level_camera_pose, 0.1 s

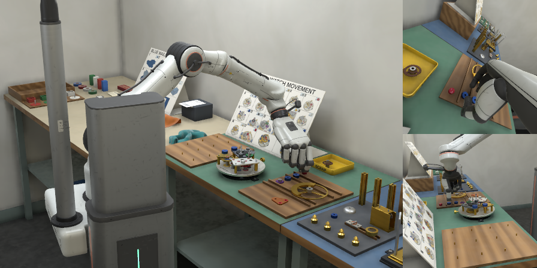R 337 835 1951, 0 100 -1, 50 -1 -87, 15, tips 25 41 155, 24 93 157, 9 62 105, -14 57 94, -30 56 85. Base. Camera 872, 0 34 94, 100 0 0
R584709738500600499550499413015t500500500i500500500m500500500r500500500l500500500 B500500500

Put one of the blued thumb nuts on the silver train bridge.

R585710738t500499500i501500500m500500499
